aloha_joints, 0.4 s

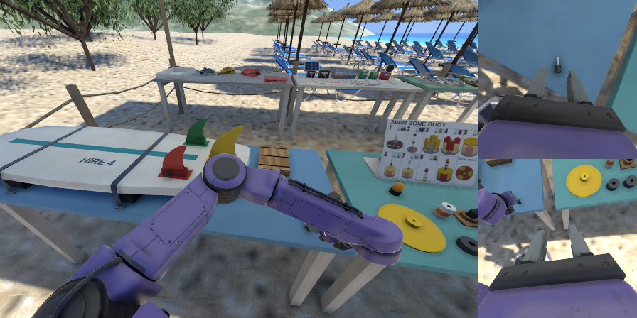R joints 132 99 89 132 73 102 -19, 401 -325 295, 58 27 -77, 42 -91 0, 45. L joints 102 0 74 85 28 122 82, 532 -14 89, 49 42 -76, 65 -76 0, 40. Torso joints 597. Base. Head 30 36. Camera 125 43 589, 69 41 -59, 51 -86 0
[1.776, -0.004, 1.297, 1.482, 0.482, 2.136, 1.426, 0.43, 2.302, 1.735, 1.555, 2.307, 1.281, 1.787, -0.332, 0.48, 0.597, 0.000, 0.000, 0.000, 0.531, 0.635]

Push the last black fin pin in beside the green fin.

[1.724, -0.004, 1.280, 1.468, 0.454, 2.097, 1.461, 0.43, 2.302, 1.736, 1.555, 2.307, 1.282, 1.786, -0.332, 0.48, 0.597, 0.000, 0.000, 0.000, 0.531, 0.635]
